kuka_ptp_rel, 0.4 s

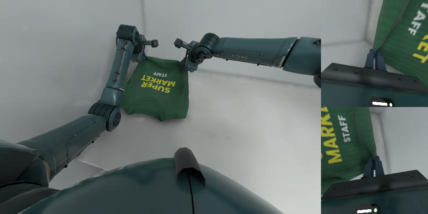R joints 100 15 -108 71 -108 38 -22, 683 0 961, 67 33 -67, 72 -8 69, 7. L joints 54 2 -6 74 2 -83 91, 708 212 965, 70 0 -71, -71 8 -70, 7. Torso joints 336. Base. Head 10 48. Camera 107 14 1262, 66 12 -74, 17 -98 0

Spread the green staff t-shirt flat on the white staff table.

R: PTP_REL {A1 -3.96, A2 -3.06, A3 1.43, A4 -9.79, A5 6.42, A6 -1.78, A7 -9.68}
R: GRIP(5.5)
L: PTP_REL {A1 3.18, A2 -0.76, A3 -0.26, A4 -10.30, A5 -0.48, A6 5.89, A7 -0.18}
L: GRIP(6.4)
